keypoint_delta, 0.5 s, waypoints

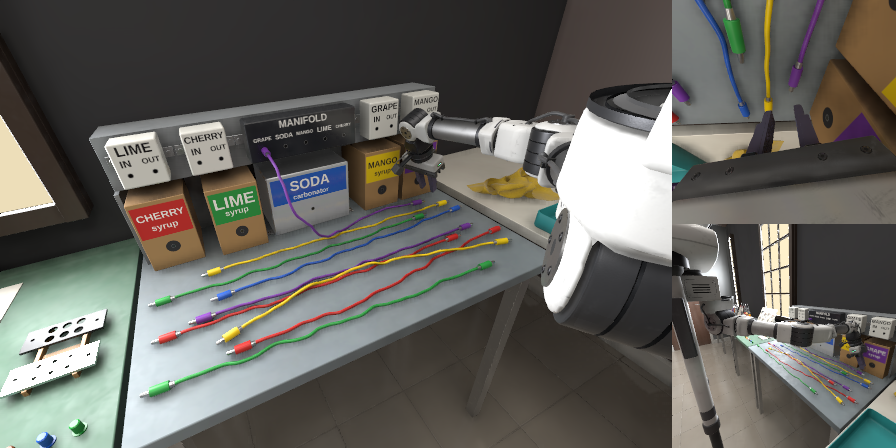R 262 427 866, 31 91 26, -65 0 76, 28. Base. Camera 499, -3 54 84, 100 5 0

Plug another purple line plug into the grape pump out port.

R453568483544464541523463551 B500500500
